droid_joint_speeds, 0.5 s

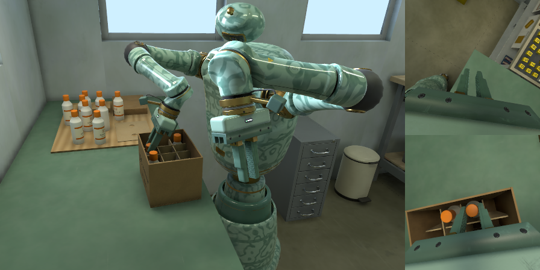R joints 115 5 -101 108 -138 107 -96, 463 21 141, 44 -11 -89, -24 -97 0, 27. L joints 156 65 -130 97 145 -138 164, 457 487 294, -1 35 -94, 100 0 -1, 16. Torso joints 261. Base. Camera 819 862 617, -50 -75 -43, -84 54 4

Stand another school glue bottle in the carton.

[0.04, 0.00, 0.03, 0.00, 0.04, 0.02, -0.02, 0.74, 0.00, 0.00, 0.00, 0.00, 0.00, 0.00, 0.00, 0.85, 0.000, 0.000, 0.000, 0.000]
